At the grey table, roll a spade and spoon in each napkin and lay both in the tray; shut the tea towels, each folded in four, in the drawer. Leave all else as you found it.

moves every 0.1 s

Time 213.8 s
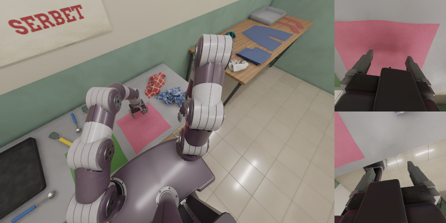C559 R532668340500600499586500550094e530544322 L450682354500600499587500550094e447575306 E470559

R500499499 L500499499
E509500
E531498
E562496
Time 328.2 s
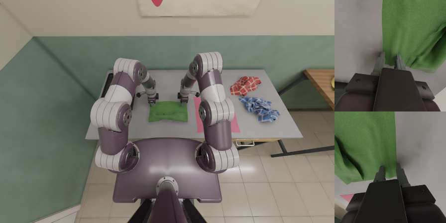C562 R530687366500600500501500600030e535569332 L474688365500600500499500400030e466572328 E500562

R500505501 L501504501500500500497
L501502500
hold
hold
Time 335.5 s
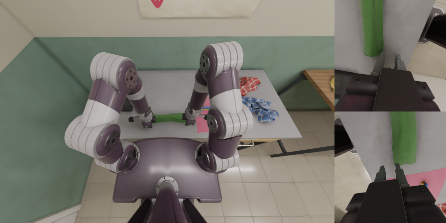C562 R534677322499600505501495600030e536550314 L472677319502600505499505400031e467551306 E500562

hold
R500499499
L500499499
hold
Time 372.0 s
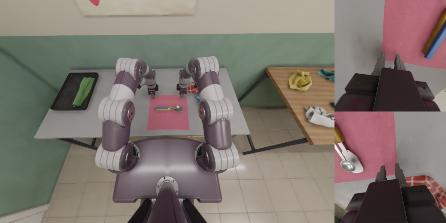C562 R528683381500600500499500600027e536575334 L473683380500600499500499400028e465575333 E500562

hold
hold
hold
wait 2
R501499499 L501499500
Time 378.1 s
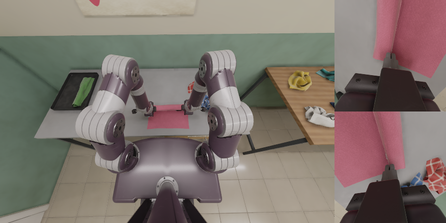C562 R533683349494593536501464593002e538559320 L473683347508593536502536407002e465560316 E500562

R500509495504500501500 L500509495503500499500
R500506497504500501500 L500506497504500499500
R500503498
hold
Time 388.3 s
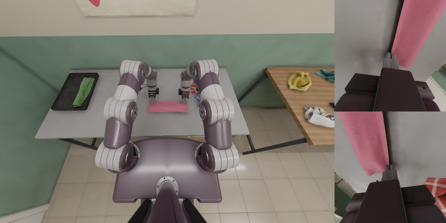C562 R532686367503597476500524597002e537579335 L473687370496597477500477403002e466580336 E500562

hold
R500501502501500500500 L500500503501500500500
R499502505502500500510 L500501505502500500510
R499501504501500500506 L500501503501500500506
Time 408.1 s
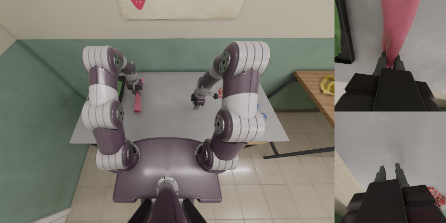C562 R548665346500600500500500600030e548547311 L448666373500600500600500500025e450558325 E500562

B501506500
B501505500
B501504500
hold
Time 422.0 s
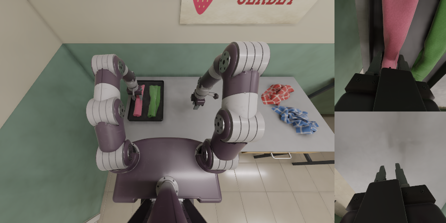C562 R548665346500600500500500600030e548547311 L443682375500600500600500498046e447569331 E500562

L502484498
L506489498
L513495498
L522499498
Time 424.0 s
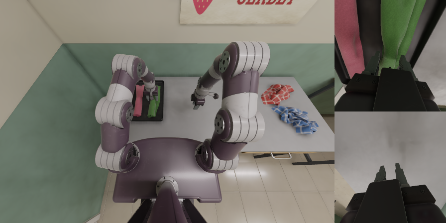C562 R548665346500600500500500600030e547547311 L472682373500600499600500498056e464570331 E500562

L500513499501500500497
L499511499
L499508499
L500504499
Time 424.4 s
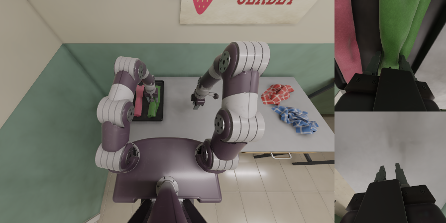C562 R548665346500600500500500600030e547547311 L472688373500600500600500498053e465573332 E500562

hold
hold
hold
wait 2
L500499499500500500495
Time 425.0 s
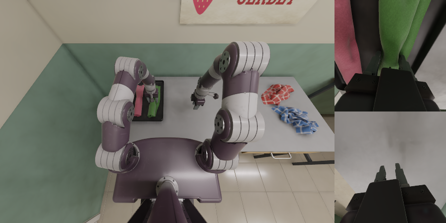C562 R548665346500600500500500600030e547547311 L472688372500600500600500498051e465573332 E500562

hold
L500499499500500500494
hold
hold
hold
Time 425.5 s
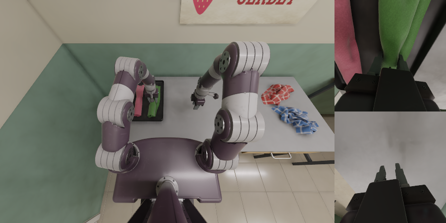C562 R548665346500600500500500600030e547547311 L472688372500600500600500498042e465573332 E500562

L499499499500500500495
hold
L500499499500500500495
hold
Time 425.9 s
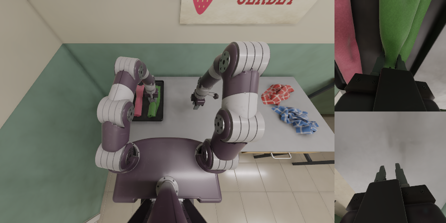C562 R548665346500600500500500600030e547547311 L472688372500600500600500498032e465573332 E500562

L500499499500500500497
hold
hold
hold
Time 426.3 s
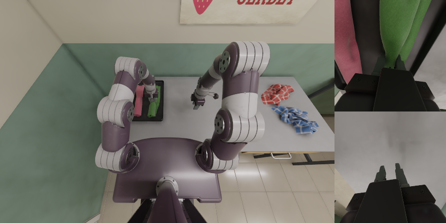C562 R548665346500600500500500600030e547547311 L472688372500600500600500498029e465573332 E500562

L500499499500500500495
hold
L500499499501500500495
hold
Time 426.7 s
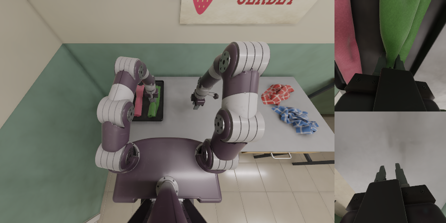C562 R548665346500600500500500600030e547547311 L472688372500600500600500498026e465573332 E500562

L500499499500500500495
hold
hold
L498494499500500503500
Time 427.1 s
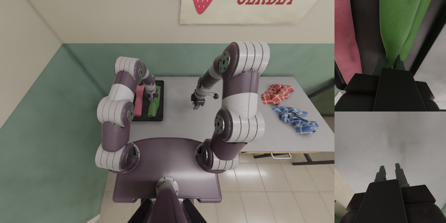C562 R548665346500600500500500600030e547547311 L472687372499600500600501498026e465573332 E500562

L497488499500500506500
L497483500500500508500
L496480499500500508500
L496481499500500508500
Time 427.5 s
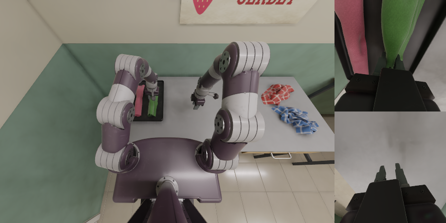C562 R548665346500600500500500600030e547547311 L471681372489599500599511498026e467569330 E500562

L495483499500500508500
L493485499500500510500
L491487499500500512500
L489489499500500514500
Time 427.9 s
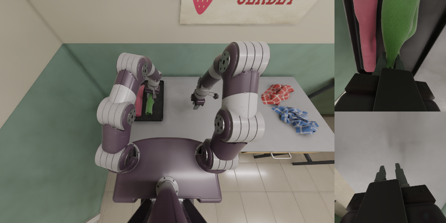C562 R548665346500600500500500600030e547547311 L467675372472596500596528498026e470567328 E500562

L487489499501500514500
L486490500501500514500
L486491500500500514500
L488492499500500514500
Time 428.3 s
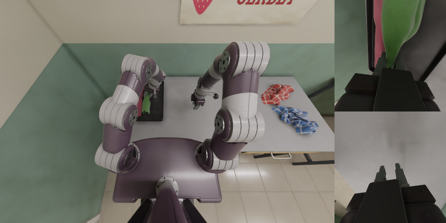C562 R548665346500600500500500600030e547547311 L462671373455589501589545498026e474568328 E500562

L490494499500500513500
L494496499500500508500
hold
hold
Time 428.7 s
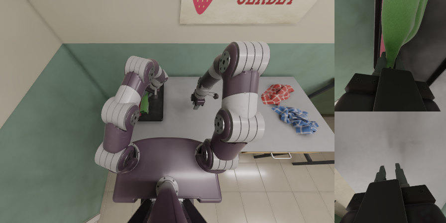C562 R547665346500600500500500600030e547547311 L459669373444583501583556498026e476570328 E500562

hold
hold
L499500499
L499500498
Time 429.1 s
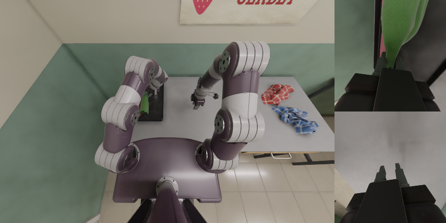C562 R548665346500600500500500600030e547547311 L459670373444583501583556498026e476570328 E500562

hold
hold
hold
hold
hold
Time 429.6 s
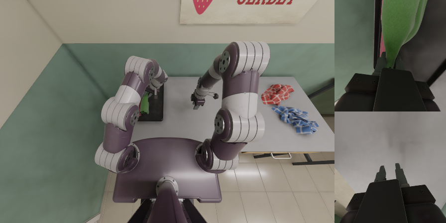C562 R548665346500600500500500600030e547547311 L459670372444583501583556498026e476570328 E500562

L499505499
L498511499500500501500
L498514499
L499514499501500501500
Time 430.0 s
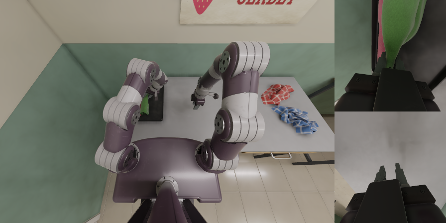C562 R548665346500600500500500600030e547547311 L458675372443582501582557498026e476574329 E500562

L503513499
L509510499500500499500
L514509499
L516508499500500498500
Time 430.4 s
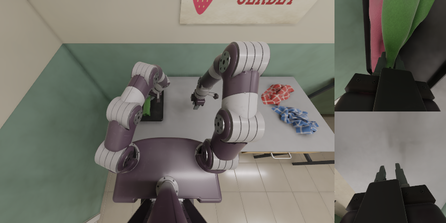C562 R548665346500600500500500600030e547547311 L463680372443582501582557499026e479578331 E500562

L517508499500500494500
L516507499500500489500
L515506499500500487500
L514506499500500486500
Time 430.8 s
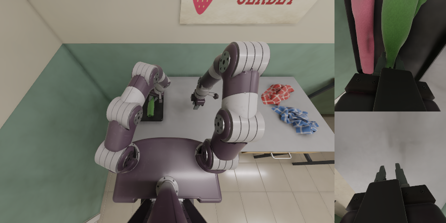C562 R547665346500600500500500600030e547547311 L470684372457590501590543499026e479578330 E500562

L514506499500500485500
L513506498500500484500
L511505498500500483500
L509503499500501483500
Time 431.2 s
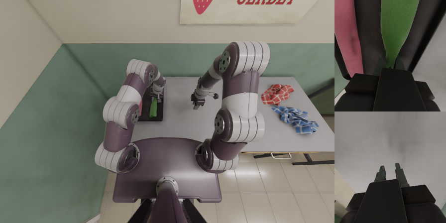C562 R547665346500600500500500600030e547547311 L476687372480598500598520498026e475575331 E500562

L506502499499500486500
L505501500500500489500
L504501499500500490500
L502500499500500491500
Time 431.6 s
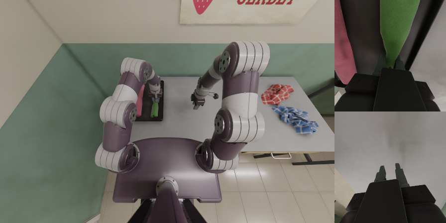C562 R548665346500600500500500600030e547547311 L478687372497600500600503498026e470574331 E500562

L501500499
hold
hold
L500499499500500499504
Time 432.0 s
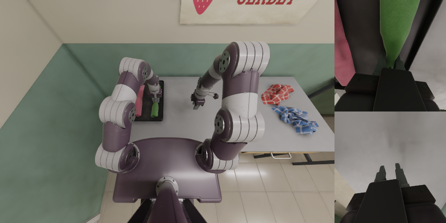C562 R548665346500600500500500600030e547547311 L478688372499600500600501498026e469574332 E500562

hold
L500500499500500500516
hold
hold
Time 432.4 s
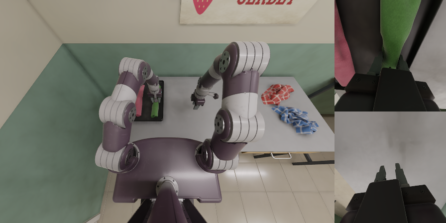C562 R548665346500600500500500600030e547547311 L478688372500600500600500498042e468574332 E500562

hold
L499498499
L499494499
L499490499500500500503
L499484499
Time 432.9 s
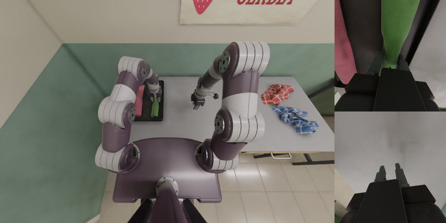C562 R548665346500600500500500600030e547547311 L478685372500600500600500498045e468572331 E500562

L499479498
L498479497
L497480496500501500500
L493481493500506500500
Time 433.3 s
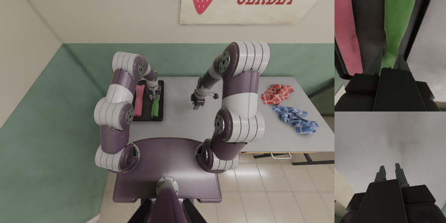C562 R548665346500600500500500600030e547547311 L477676371500600500600500496045e467566328 E500562

L488483487500511500500
L481484480500513500500
L474484473500513500497
L469484467500513501500
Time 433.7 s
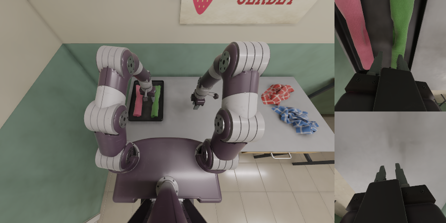C562 R548665346500600500500500600030e547547311 L468669362501600501597500477042e462556321 E500562

L466485464499514501500
Re500500500 L466487464499514501500e481478482
L468489467499513501500
L472491471499514501500
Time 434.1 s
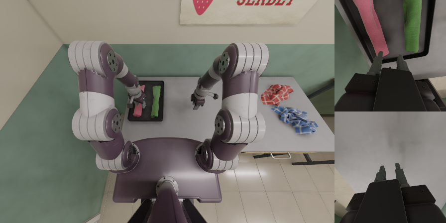C562 R548665346500600500500500600030e548548311 L453664347500600501590500457042e454547312 E500562

L478494477499513501500
L488496486500508501500
hold
L500499499499500500500
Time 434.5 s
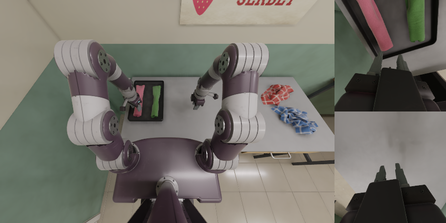C562 R548665346500600500500500600030e548548311 L449663343500600500586500448042e451544308 E500562

hold
hold
hold
B500497500
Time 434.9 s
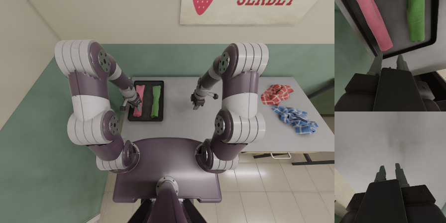C562 R548665346500600500500500600030e548548311 L449663343500600500586500448042e450545308 E500562

B500492500
B499486500
L502499499 B498480500
B498474500
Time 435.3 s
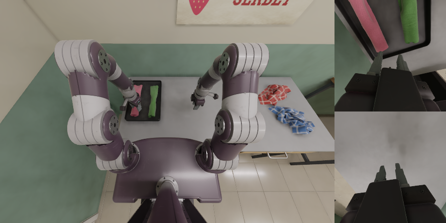C562 R548665346500600500500500600030e547548311 L449663342500600500586500448042e450545308 E500562

B498469500
B498464501
B498459501
B497454500
